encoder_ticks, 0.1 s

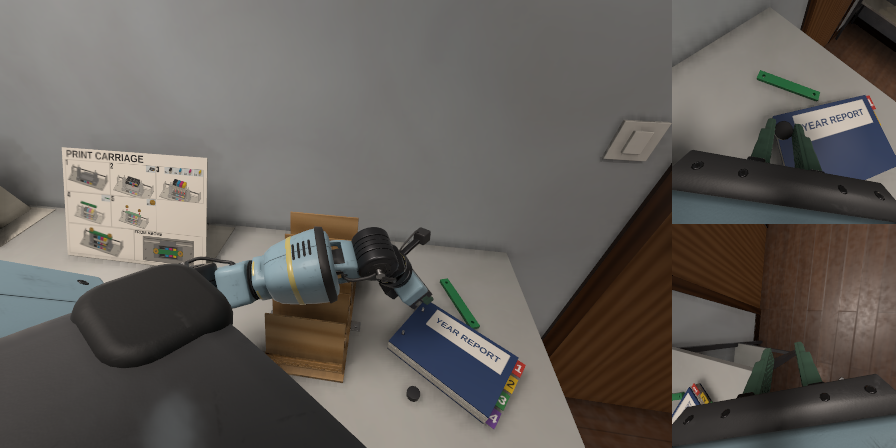R joints 26 53 -27 130 -151 87 90, 416 -313 96, 49 -7 -87, -62 -73 -29, 30. L joints 53 38 -47 99 -137 61 14, 572 185 89, 55 -31 -78, -49 -87 0, 24. Torso joints 485. Base. Head 40 38. Camera 122 55 620, 60 50 -62, 64 -77 0
2341,2651,1735,3532,329,3033,3076,30,2648,2477,1517,3173,486,2745,2211,24,485,0,0,2048,2500,2485

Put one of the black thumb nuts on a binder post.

2341,2651,1735,3532,329,3033,3076,30,2639,2467,1511,3161,472,2732,2211,0,485,0,0,2048,2500,2485
